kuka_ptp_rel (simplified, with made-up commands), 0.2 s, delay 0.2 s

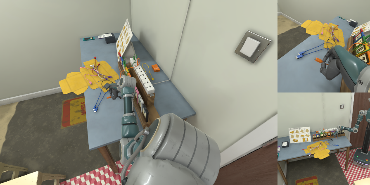R joints 20 7 56 93 15 -79 -15, 478 -487 886, 19 26 -95, 81 -59 0, 0, tips 18 38 106, 19 52 108, 6 45 64, -10 43 57, -22 42 51. Torso joints 793. Base. Head -64 47. Camera 87 -76 1514, 29 -61 -73, -90 -43 0

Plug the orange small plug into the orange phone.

PTP_REL {A1 1.84, A2 5.22, A3 -6.71, A4 3.47, A5 -5.26, A6 -6.53, A7 2.31}
GRIP(0.3)
SET_thumb({thumb_x 1.1, thumb_y 3.1, thumb_z -2.0})
SET_index({index_x 1.6, index_y -2.3, index_z -2.0})
